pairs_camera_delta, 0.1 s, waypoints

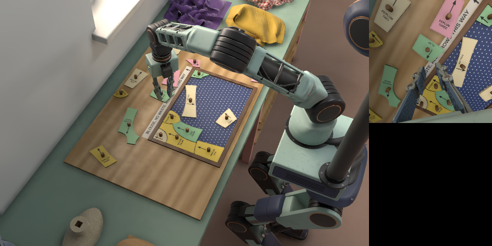R -73 -108 1521, 1 61 80, 92 -32 24, 28. Base. Camera 1220, 0 -60 -80

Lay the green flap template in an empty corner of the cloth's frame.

position x=-11 y=-23 z=+27 rotation rx=+0.3 ry=-1.1 rz=-0.3 | base forward=+0 left=+0 turn_left=+0.0
